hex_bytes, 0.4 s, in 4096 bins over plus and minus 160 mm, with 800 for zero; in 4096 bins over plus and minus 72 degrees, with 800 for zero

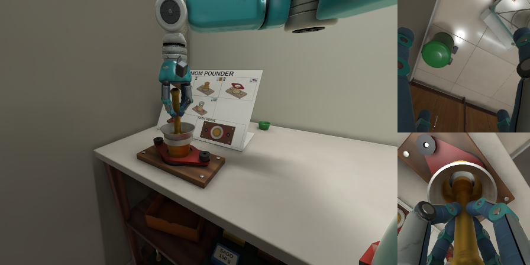R -61 106 399, -2 100 -3, -88 0 47, 12, tips 0 -12 122, 13 0 123, 0 13 123, -13 0 122. L -422 -55 -85, 0 100 0, 77 0 64, 126, tips 0 73 123, 73 0 123, 0 -73 123, -73 0 123. Base. Head -40 23. Camera 264, 0 39 92, 100 0 0

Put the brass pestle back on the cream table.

7686DB48B800800800FFF800800800800800800800800800800800800800800800800800800000800800800800800800800800800800800800800800800800800
